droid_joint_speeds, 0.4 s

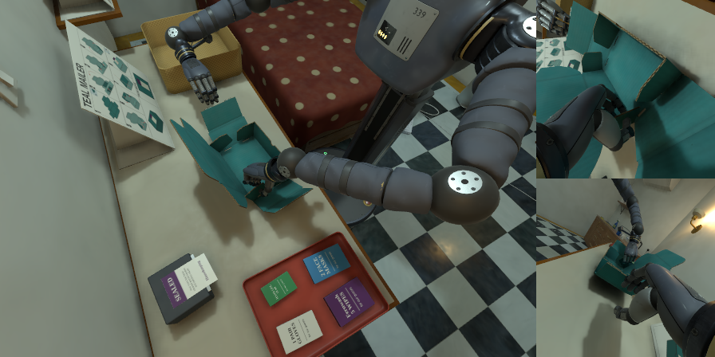R joints 48 49 -53 51 133 -90 -105, 523 -320 894, -1 49 -87, -3 87 49, 40, tips 15 19 124, 21 74 126, 4 74 126, -12 75 122, -27 77 109. L joints 78 28 -109 89 70 -34 -28, 557 55 836, 38 19 -91, -1 98 20, 0, tips 19 -35 106, 20 -49 104, 6 -45 63, -10 -42 56, -22 -42 51. Torso joints 735. Camera 714 338 1513, -27 -39 -88, -85 52 3

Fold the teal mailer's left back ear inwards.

[0.01, -0.02, 0.00, -0.04, -0.01, -0.01, -0.01, 0.58, 0.000, 0.000, 0.000, 0.000, 0.000, 0.000, 0.000, 0.000, 0.000, 0.000, 0.000, 0.000, 0.000, 0.000, 0.000, 0.00, 0.00, 0.00, 0.00, 0.00, 0.00, 0.00, 1.00, 0.000, 0.000, 0.000, 0.000, 0.000, 0.000, 0.000, 0.000, 0.000, 0.000, 0.000, 0.000, 0.000, 0.000, 0.000, 0.000]
